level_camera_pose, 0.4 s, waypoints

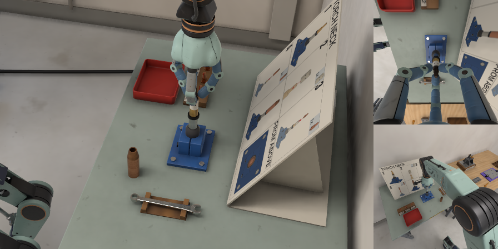R 42 752 894, 0 100 0, 76 0 -65, 15, tips 0 -16 146, 13 8 146, -14 8 147. Camera 907, 2 68 73, 100 -4 0
R510688474500600500576500435015t500500500i500500500m500500500

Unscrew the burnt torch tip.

R510688474500600500495500400016t500501500i499500500
